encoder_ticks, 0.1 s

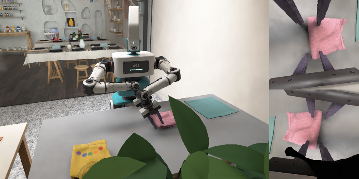R joints 79 25 -95 119 64 -60 97, 364 65 809, 15 46 -87, 8 -89 -46, 46. L joints 90 -1 -104 68 84 -102 -107, 490 72 807, 1 46 -89, -9 89 46, 45. Torso joints 287. Base. Camera 1429 -323 1478, -90 22 -38, 24 97 0
2949,2333,972,3407,2780,1360,3147,46,3066,2038,863,2817,3008,888,829,45,287,0,0,2048

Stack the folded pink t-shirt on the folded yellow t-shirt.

2947,2323,973,3400,2781,1358,3148,33,3065,2047,861,2826,3006,891,830,32,287,0,0,2048
